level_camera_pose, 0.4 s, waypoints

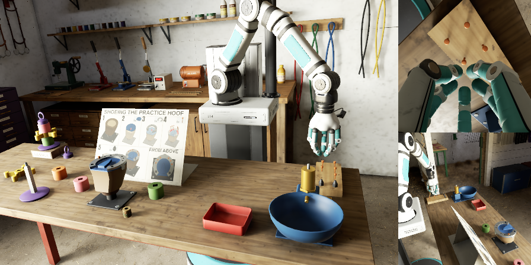R 411 486 1071, 0 100 0, -40 0 -92, 20, tips 0 -18 146, 17 -6 147, 11 15 147, -11 15 146, -17 -6 147. Base. Camera 596, -3 33 94, 100 9 0
R603622518500600500460500408020t500500500i500500500m500500500r500500500l500500500 B500500500

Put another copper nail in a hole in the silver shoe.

R602637518500600500461500408020
